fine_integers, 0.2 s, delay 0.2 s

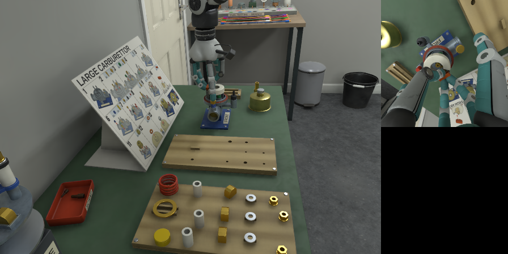R 680 -163 127, 0 0 -100, 96 29 0, 6, tips 0 -10 146, 90 -29 145, 7 9 146, -7 9 146, -90 -29 145. Base. Camera 298 614 492, 44 -74 -51, -88 -47 -7
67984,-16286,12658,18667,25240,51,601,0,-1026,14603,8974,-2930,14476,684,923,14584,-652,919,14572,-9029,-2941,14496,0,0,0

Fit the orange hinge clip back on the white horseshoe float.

68026,-16297,12401,18684,25262,39,440,0,-1087,14657,8934,-2918,14495,687,928,14587,-654,924,14575,-9031,-2969,14426,10,-8,-3
